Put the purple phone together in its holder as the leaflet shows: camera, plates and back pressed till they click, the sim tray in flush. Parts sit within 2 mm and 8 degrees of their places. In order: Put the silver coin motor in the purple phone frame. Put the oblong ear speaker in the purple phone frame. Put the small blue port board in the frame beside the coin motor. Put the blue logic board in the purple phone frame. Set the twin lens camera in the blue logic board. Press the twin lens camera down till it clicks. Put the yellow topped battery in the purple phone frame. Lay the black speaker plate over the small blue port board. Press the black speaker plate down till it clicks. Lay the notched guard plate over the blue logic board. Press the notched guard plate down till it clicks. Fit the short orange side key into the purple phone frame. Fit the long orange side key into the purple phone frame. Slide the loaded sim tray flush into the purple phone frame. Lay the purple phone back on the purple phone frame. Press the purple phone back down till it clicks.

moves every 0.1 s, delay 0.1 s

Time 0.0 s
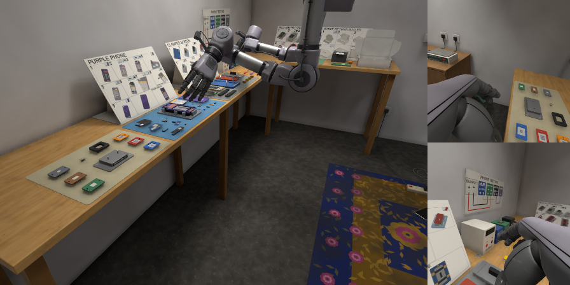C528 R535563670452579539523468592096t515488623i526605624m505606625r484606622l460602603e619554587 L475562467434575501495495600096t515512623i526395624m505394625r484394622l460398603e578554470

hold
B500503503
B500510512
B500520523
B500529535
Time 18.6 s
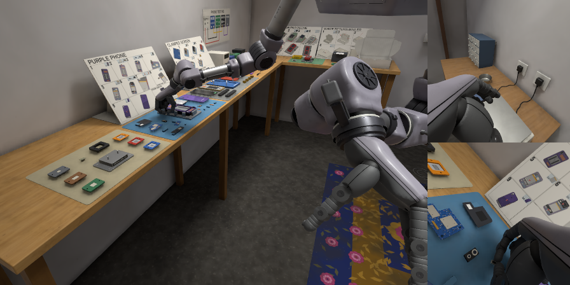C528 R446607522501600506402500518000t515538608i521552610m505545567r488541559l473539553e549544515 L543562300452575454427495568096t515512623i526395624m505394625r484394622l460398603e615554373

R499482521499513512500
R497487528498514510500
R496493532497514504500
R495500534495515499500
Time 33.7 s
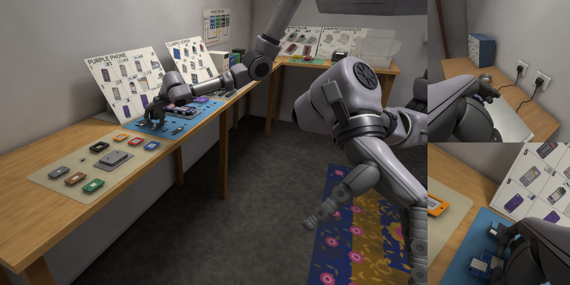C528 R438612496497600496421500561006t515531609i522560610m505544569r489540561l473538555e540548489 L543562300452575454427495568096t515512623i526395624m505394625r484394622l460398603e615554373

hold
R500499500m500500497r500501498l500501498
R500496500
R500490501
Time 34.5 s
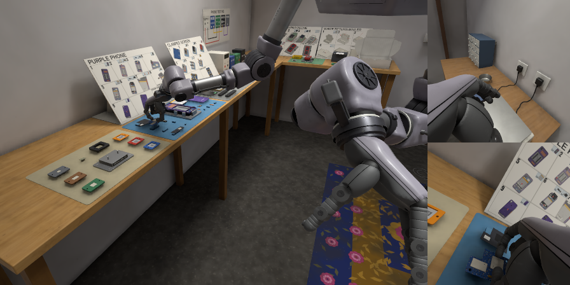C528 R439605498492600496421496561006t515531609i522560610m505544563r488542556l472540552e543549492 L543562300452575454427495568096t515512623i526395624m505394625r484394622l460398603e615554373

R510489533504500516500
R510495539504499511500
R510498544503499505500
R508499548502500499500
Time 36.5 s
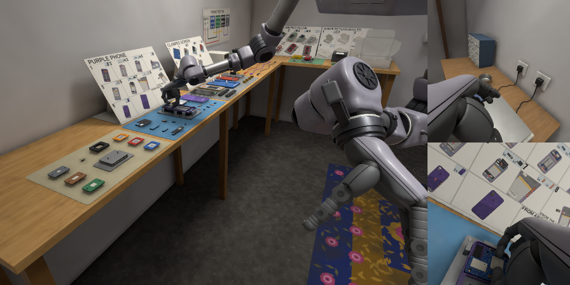C528 R449606544496600496420500560006t515531609i522560610m505545562r488542556l472540551e550539526 L543562300452575454427495568096t515512623i526395624m505394625r484394622l460398603e615554373

R500503500t500506498i499495498
Rt500502499i500498499
Rt500499500i500501500
hold
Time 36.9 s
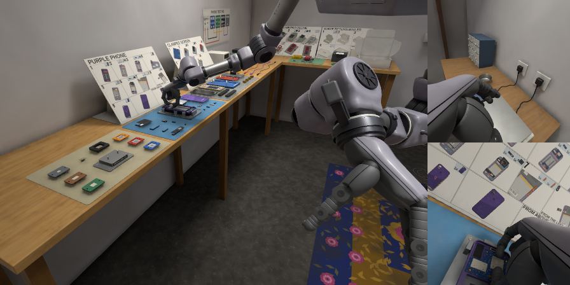C528 R449607544496600496420499560006t515531609i522560610m505545562r488542556l472540551e550539526 L543562300452575454427495568096t515512623i526395624m505394625r484394622l460398603e615554373

hold
Ri500502500m500499504r500499503l500499503
Rm500498507r500499505l500499504
R500499500i500501500m500498507r500499505l500499505
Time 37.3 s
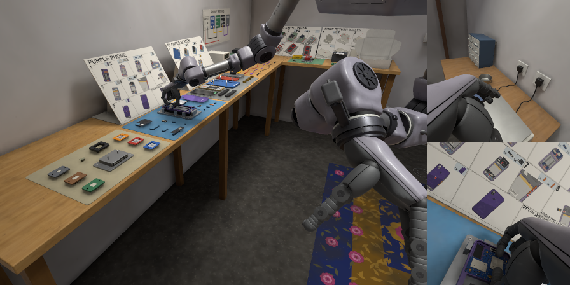C528 R449607544496600496420499560008t515530609i522562610m505544565r488542558l473539553e550539526 L543562300452575454427495568096t515512623i526395624m505394625r484394622l460398603e615554373

R500492498m500500506r500499506l500499504
R500485495501501501500m500501505r500499505l500499504
R500482486503501507500t500501500
R500484476504501512500t500499500i500502500
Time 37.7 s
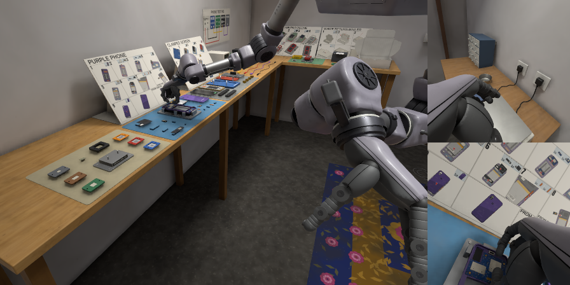C528 R448601542492600498421495561008t515530609i522562610m505543573r489540565l473538559e553539527 L543562300452575455427495568096t515512623i526395624m505394625r484394622l460398603e615554373

R501490469504502514500t500498500i500503500m500500501
R499494465504502513500t500497500
R498499459500502507500
R496502456496502500500
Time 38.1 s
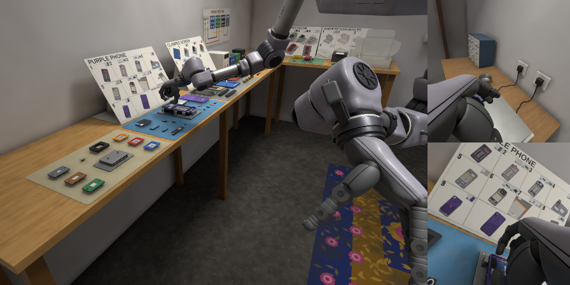C528 R448598530477597504424480562011t515528609i523565610m505543574r489540566l473538559e558543521 L543562300452575454427495568096t515512623i526395624m505394625r484394622l460398603e615554373

R494505462495502492500
R495510474495501486500
R495516481495501484500
R496521485495501485500
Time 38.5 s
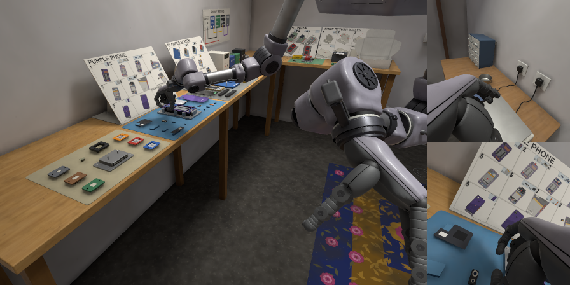C528 R446603514493600496424497565012t515528609i523565610m505543574r489540566l473538559e550548506 L543562300452575454427495568096t515512623i526395624m505394625r484394622l460398603e615554373

R498519490497501490500
R500516496498501495500
R501509499
hold
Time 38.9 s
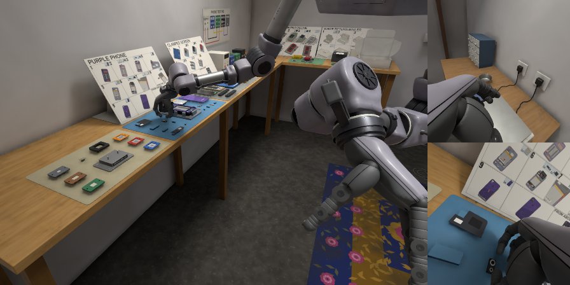C528 R446609511502600492425507566012t515528609i523565610m505543574r489540566l473538559e545547502 L543562300452575454427495568096t515512623i526395624m505394625r484394622l460398603e615554373

hold
R500503500501502500500
R500506500501503500500
R499508499500502500500
R500507500
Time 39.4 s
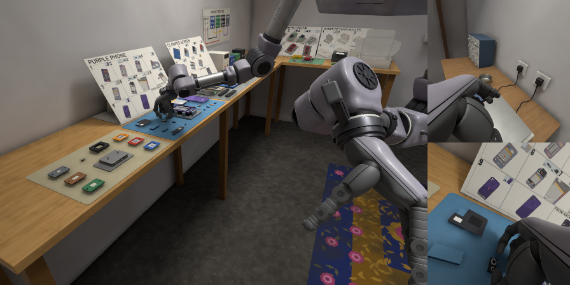C528 R446611511502600493427506568012t515528609i523565610m505543574r489540566l473538559e544547500 L543562300452575454427495568096t515512623i526395624m505394625r484394622l460398603e615554373

R500505500
R500504500
hold
hold
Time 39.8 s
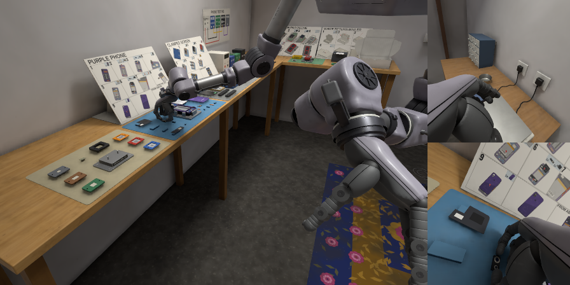C528 R446613511502600493427506568012t515528609i523565610m505543574r489540566l473538559e543547500 L543562300452575454427495568096t515512623i526395624m505394625r484394622l460398603e615554373

Rt500503500i500498500
Rt500507500i499495500
Rt500506500
Ri499495500
Rt501500498i500497498
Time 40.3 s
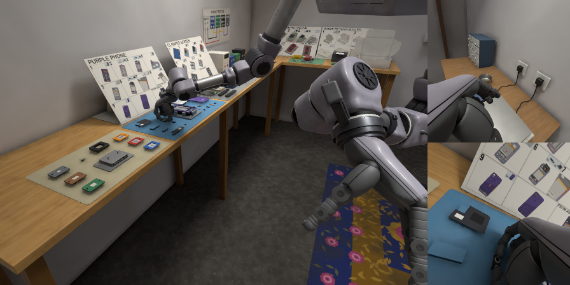C528 R445613511502600493427506568007t515531609i522563610m505543574r489540566l473538559e543547499 L543562300452575454427495568096t515512623i526395624m505394625r484394622l460398603e615554373

Rt501503497i500495497m500500498r500500498l500500498
Rt501506496i499494496m500500497r500500497
Rm500500497l500500497
Rt501508497i499494497m500500497r500500497
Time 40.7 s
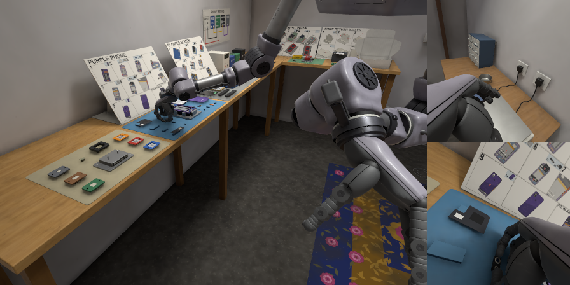C528 R446613511502600493427506568008t515530608i522561610m505543572r489540564l473538558e543547500 L543562300452575454427495568096t515512623i526395624m505394625r484394622l460398603e615554373

Rm500500497r500500497l500500498
Rm500500497l500500498
Rm500500497r500501497l500500498
R500499500
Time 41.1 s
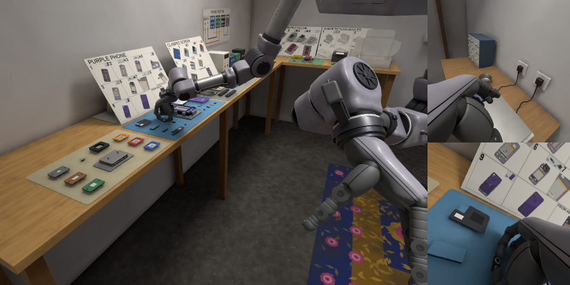C528 R446613511502600493427506568008t515530608i522562610m505544569r489540560l473538555e543547500 L543562300452575454427495568096t515512623i526395624m505394625r484394622l460398603e615554373

R500496500m500500497r500501497l500501498
R500490501500500501500
R500483502501499503500m500500497r500501498l500501498
R501478507502498507500
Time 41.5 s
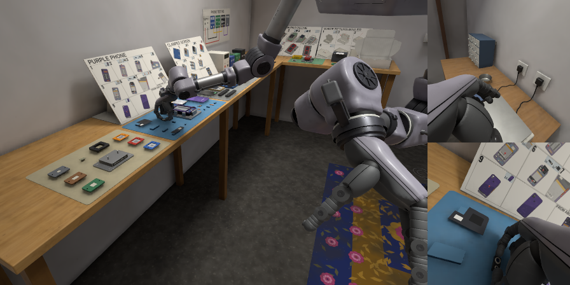C528 R445611511501600493427506568008t515530608i522562610m505544565r488541557l473539553e544547500 L543562300452575454427495568096t515512623i526395624m505394625r484394622l460398603e615554373

R501476513504498511500
R499479523504497512500t502508497m500501499r500501499l500501499
R498486530504496509500
R496494537502496503500
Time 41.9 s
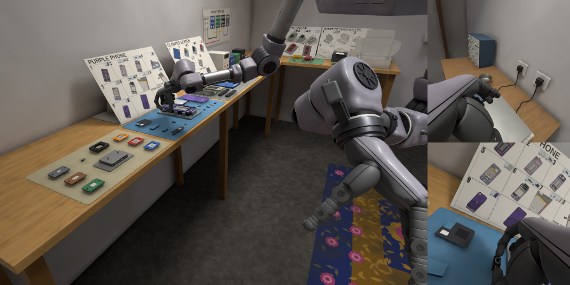C528 R445602517488599497425493566008t515530608i522562610m505544563r488542556l472539552e551547508 L543562300452575454427495568096t515512623i526395624m505394625r484394622l460398603e615554373

R495501539500496496500
R494505535499496492500
R495508528498497491500
R498510518498498494500
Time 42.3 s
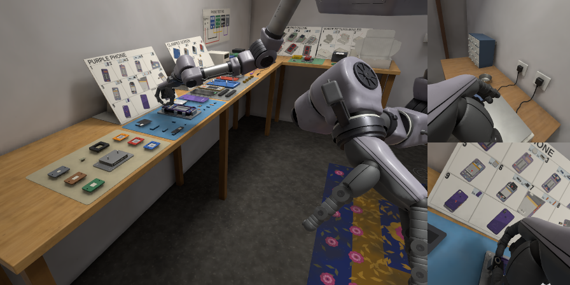C528 R443601533491600498421494561008t515530609i522562610m505545563r488543555l472540551e549542519 L543562300452575455427495568096t515512623i526395624m505394625r484394622l460398603e615554373

R499509509
R500506503
hold
R500500500
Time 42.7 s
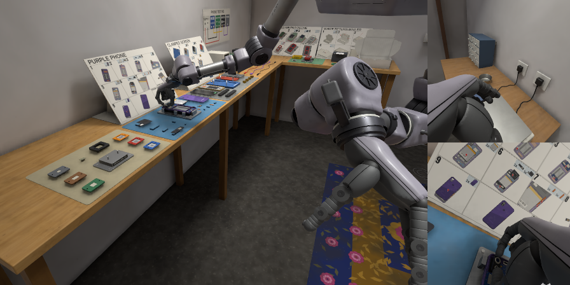C528 R443605538497600496420500559008t515530609i522562610m505545563r488543555l472540551e545540520 L543562300452575454427495568096t515512623i526395624m505394625r484394622l460398603e615554373

hold
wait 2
R499501500500499500500
R499502499
R499503499
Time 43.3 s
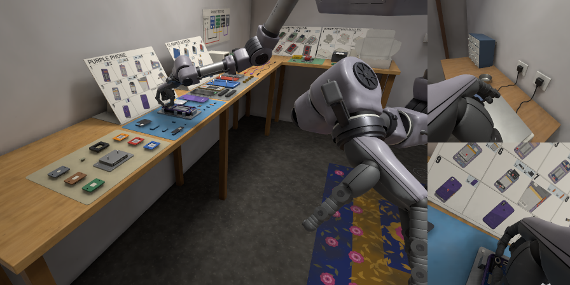C528 R443605538496600496419499559008t515530609i522562610m505545563r488543555l472540551e545540520 L543562300452575454427495568096t515512623i526395624m505394625r484394622l460398603e615554373

R500503500t501506498i500495498
Rt500502499i500498499
Rt500499500i500501500
hold
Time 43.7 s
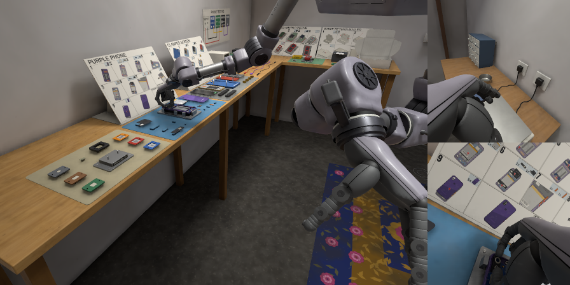C528 R443606538496600496419499559008t515530609i522562610m505545563r488543555l472540551e545541519 L543562300452575454427495568096t515512623i526395624m505394625r484394622l460398603e615554373

Rt500498500i500502500
Ri500503500m500499504r500499503l500499503
Ri500502500m500499506r500499505l500498505
Rm500500507r500499505l501498505
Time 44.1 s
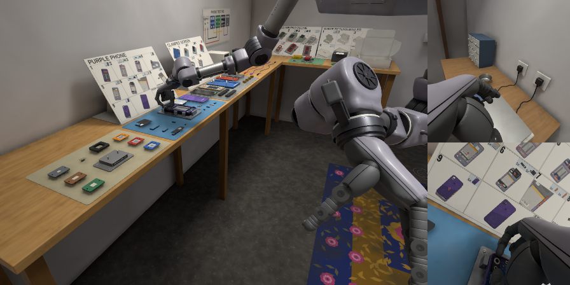C528 R443606538496600496419499559011t515528608i522564610m505544565r488542557l473539553e545541519 L543562300452575454427495568096t515512623i526395624m505394625r484394622l460398603e615554373

Rm500500506r500499505l500499505
Rm500500505r500499505
Rt501501500m500500504r500499505l500500503
Rr500499503
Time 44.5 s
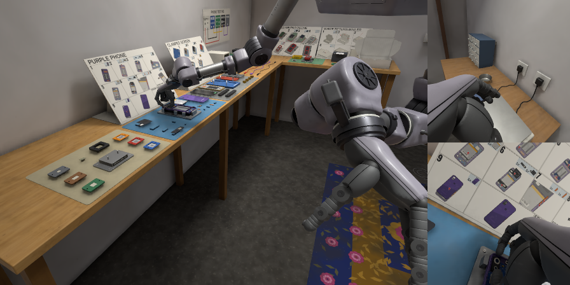C528 R443606538496600496419499559012t515528608i522565610m505543572r489541563l473538558e545541519 L543562300452575454427495568096t515512623i526395624m505394625r484394622l460398603e615554373

hold
hold
R500498500
R500496500500500499500t500501500i500498500
R500496500499501498500t500504500i500495500
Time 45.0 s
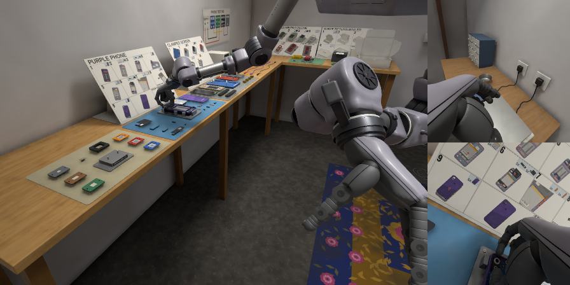C528 R443606538496600496419499559011t516529608i522565610m505544574r489540566l473538560e545541519 L543562300452575454427495568096t515512623i526395624m505394625r484394622l460398603e615554373

R500497500499501498500
R500498500499501498500t500504500i500495500
R501500500499502497500i500495500
R500502500499502497500t500502500
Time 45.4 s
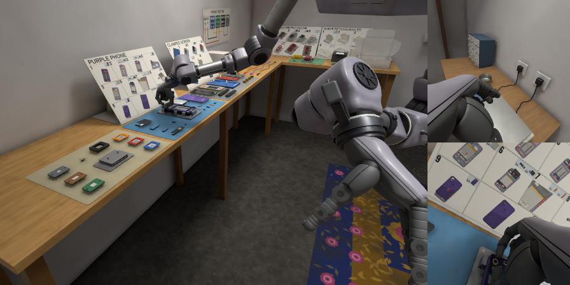C528 R443605538499600495420503560004t516532609i522559610m505544574r489540566l473538560e544540520 L543562300452575454427495568096t515512623i526395624m505394625r484394622l460398603e615554373

R500503500499502497500t500503500i500497500
R501503500t500503500
R501504500t500501499i500498499
R501506500t501506497i500493496m500500498r500500498l500500498
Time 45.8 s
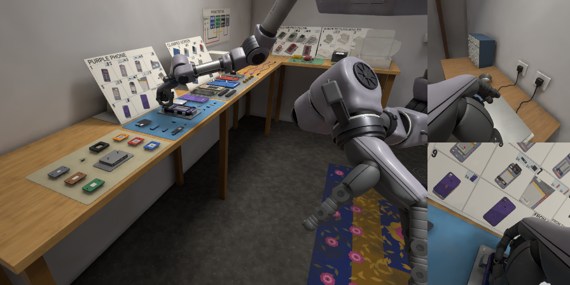C528 R443606538503600493422506562000t516535609i522555610m505544574r489540566l473538560e542540519 L543562300452575454427495568096t515512623i526395624m505394625r484394622l460398603e615554373

R500506500t500502500i500501500m500499500r500500501l500500499
R502507499t500502500i500499500r500500501
R503508499t500504499i500498500m500500498r500500498l500500498
R504510499t500504499i500497499m500500497
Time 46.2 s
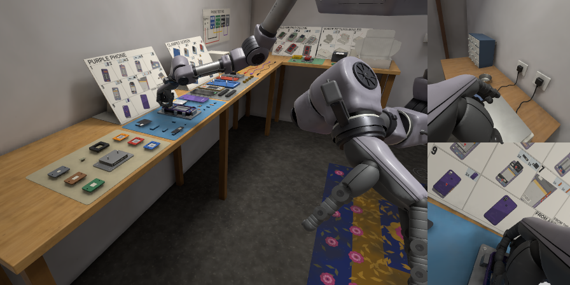C528 R443607538502600493422506562000t516539607i521552607m505543574r489540566l473538558e542540518 L543562300452575454427495568096t515512623i526395624m505394625r484394622l460398603e615554373

R504511498m500500497l500500497
R505510498t500502500i500500501m500500497r500500497
R505509498m500500497l500500498
R504506499m500500497r500500497l500500498
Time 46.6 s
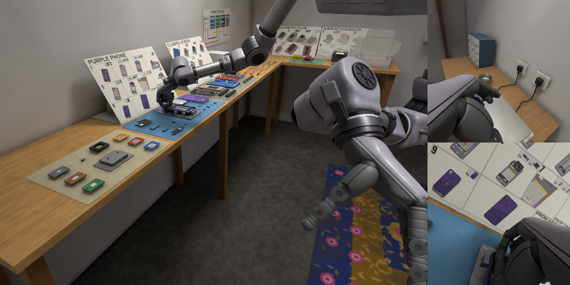C528 R443607538502600494422505562000t516540606i521550606m505543570r489540563l473538556e542540518 L543562300452575455427495568096t515512623i526395624m505394625r484394622l460398603e615554373

R503501499m500500497r500500497l500501498
R502496499m500500497l500501498
R501492500t500501500m500500497r500501497l500501498
R499488500t499498502i500504502m500500506r500499506l500499505
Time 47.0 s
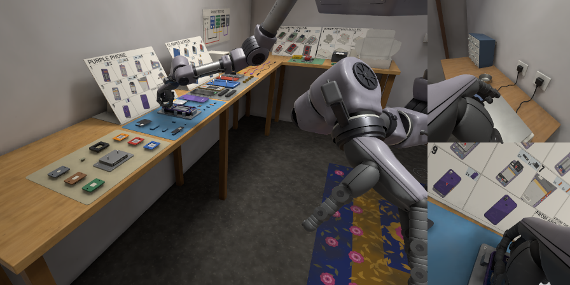C528 R444607538503600493422506562000t516540607i521551608m505543566r489540559l473538553e542540518 L543562300452575454427495568096t515512623i526395624m505394625r484394622l460398603e615554373

R499487500m500500509r500499506
R500486500t500498501m500501507
R500487500m500501503r500501503l500500503
R500492500
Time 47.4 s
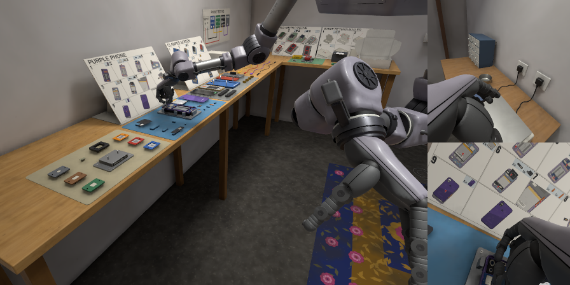C528 R443601538503600493422506562000t515538608i522555609m505543573r489539564l473537558e543539521 L543562300452575454427495568096t515512623i526395624m505394625r484394622l460398603e615554373

Rm500500501
Rr500500501
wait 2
Rt499496504i500505506
Rt499483513i502520515
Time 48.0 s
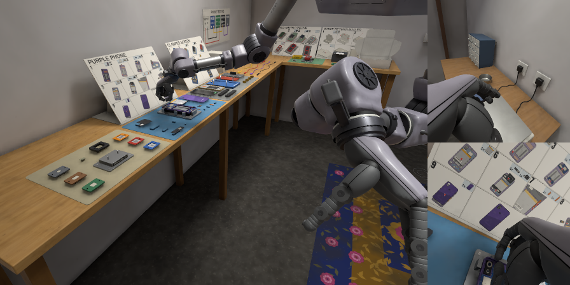C528 R443599538503600493422506562000t516538608i522555610m505544574r489540566l473537559e543539522 L543562300452575454427495568096t515512623i526395624m505394625r484394622l460398603e615554373

Rt499466517i503538516
Rt501461511i504539508
Rt501466502
Ri502513498
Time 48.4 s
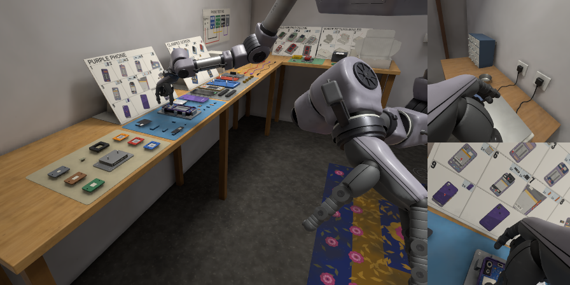C528 R443599538503600493422506562046t514507625i525592627m505544574r489540566l473537559e543539522 L543562300452575454427495568096t515512623i526395624m505394625r484394622l460398603e615554373

hold
hold
Ri500501500
hold
R500498500500498500500t500507501i500494501
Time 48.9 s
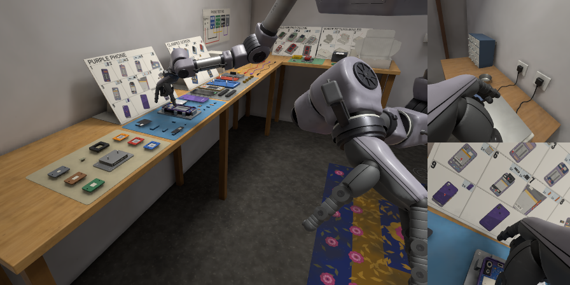C528 R443599538503600493422506562072t515488623i526605625m505544574r489540566l473537559e543539522 L543562300452575454427495568096t515512623i526395624m505394625r484394622l460398603e615554373

R500493501501494499500t500511501i499490501
R501490503502488499500t500513501i499489500
R503491505504481499500t500511500i500493499
R505494508505477500500t500506500i500494499
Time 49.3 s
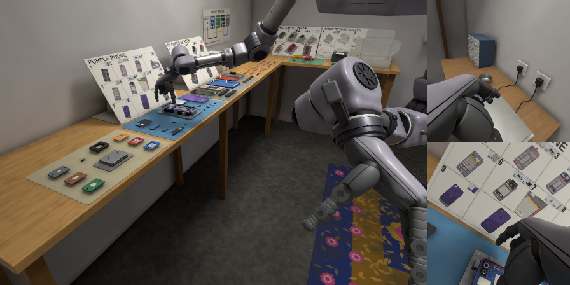C528 R444597539504600496414506551053t515500624i525593626m505544574r489540566l473537559e544537525 L543562300452575454427495568096t515512623i526395624m505394625r484394622l460398603e615554373

R506496509506475500500t500505500
R506497509506475500500i500499500
R506498509505475501500t500507500i500496500m500500499r500500499l500500499
R506498510505475501500t500501500i500498500m500499500r500499500l500501500
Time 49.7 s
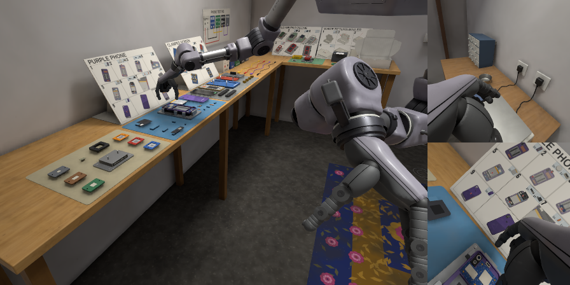C528 R446595543504600507402503518045t515506624i524589625m505544574r489540566l473537559e549533533 L543562300452575455427495568096t515512623i526395624m505394625r484394622l460398603e615554373

R507499510505475502500t500502500i500497500m500499500r500500499l500501500
R507500510505474502500t500498500m500500501r500500501l500500501
R508500510505475503500
R507500510505476503500m500501500
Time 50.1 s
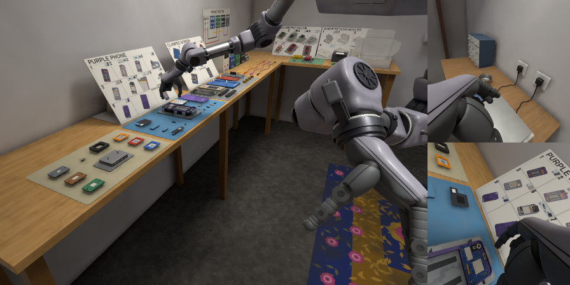C528 R449595547497599515402500480042t515508624i524586625m505543574r489540566l473538560e552526542 L543562300452575455427495568096t515512623i526395624m505394625r484394622l460398603e615554373

R507500511504476503500
R507500511504475504500
R508500511504474504500
R509501511503475504500
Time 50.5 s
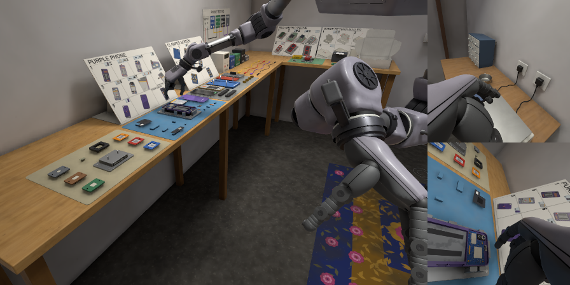C528 R452595552484597519418498443043t515507624i524586626m505544574r489540566l473538560e553516551 L543562300452575455427495568096t515512623i526395624m505394625r484394622l460398603e615554373

R508500511502474505500
R507500511502475505500
R506500510501476505500
R505500508501480504500
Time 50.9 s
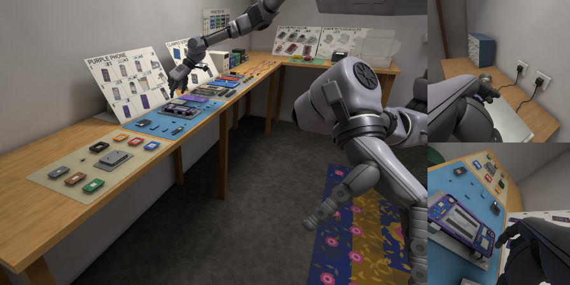C528 R455595557472595515441496420043t515507624i524586626m505544574r489540566l473538560e550511554 L543562300452575455427495568096t515512623i526395624m505394625r484394622l460398603e615554373

R503499503500489502500
hold
hold
R500501500500500500500
hold
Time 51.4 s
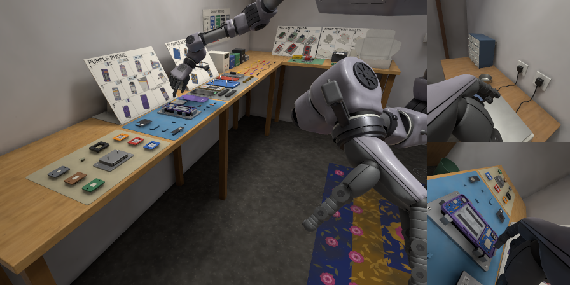C528 R456594558468594511452494412043t515507624i524586626m505544574r489540566l473538560e547510553 L543562300452575454427495568096t515512623i526395624m505394625r484394622l460398603e615554373

hold
B501497499
B503489495
B505479491
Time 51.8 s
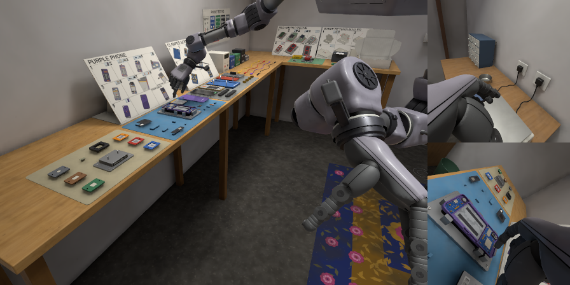C528 R456595558468594511452494412043t515507624i524586626m505544574r489540567l473538560e547510553 L543562300452575454427495568096t515512623i526395624m505394625r484394622l460398603e615554374

B506477490
B504485494
hold
hold
